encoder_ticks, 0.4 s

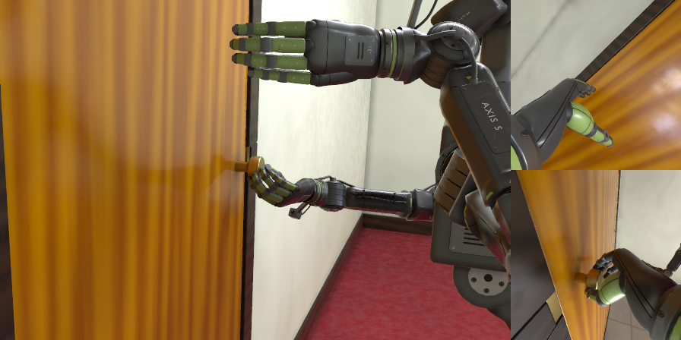R joints 6 46 -17 109 -20 31 -64, 498 -188 970, 70 27 66, -2 93 -36, 43, tips 17 23 124, 20 80 125, 4 82 126, -13 72 121, -28 77 109. L joints 109 108 -43 135 69 -74 128, 310 427 1307, 96 -29 -4, -29 -95 -7, 96, tips 15 12 123, 21 -106 124, 4 -106 125, -13 -107 122, -28 -104 102. Torso joints 331. Camera 65 1284 1357, 28 -93 -24, -96 -29 3
2118,2575,1855,3284,1824,2399,1322,43,17,23,124,20,80,125,4,82,126,-13,72,121,-28,77,109,3289,3280,1556,3589,2835,1206,3509,96,15,12,123,21,-106,124,4,-106,125,-13,-107,122,-28,-104,102,331

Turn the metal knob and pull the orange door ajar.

2187,2705,1783,3321,1759,2345,1379,28,19,63,107,20,55,120,5,67,122,-13,76,122,-28,77,109,3289,3283,1554,3589,2836,1209,3508,96,15,12,123,21,-106,124,4,-106,125,-13,-107,122,-28,-104,102,331
